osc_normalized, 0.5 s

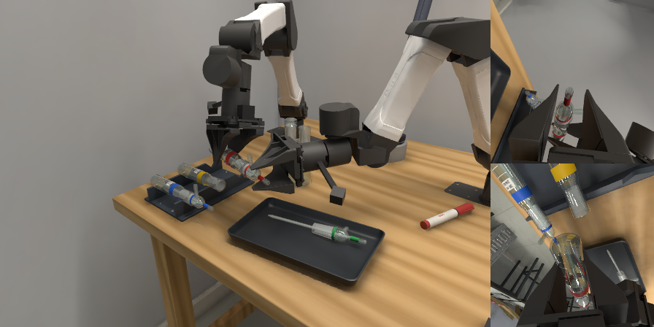R 491 -99 117, 30 20 -93, -95 13 -27, 28. L 518 47 136, 90 -44 -4, 3 -2 100, 38. Camera 898 499 436, -56 -72 -42, -77 64 -6

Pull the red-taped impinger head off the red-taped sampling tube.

[0.012, -0.013, 0.004, -0.008, -0.012, -0.024, 0.52, 0.011, 0.019, -0.026, 0.009, 0.024, 0.010, 1.00]
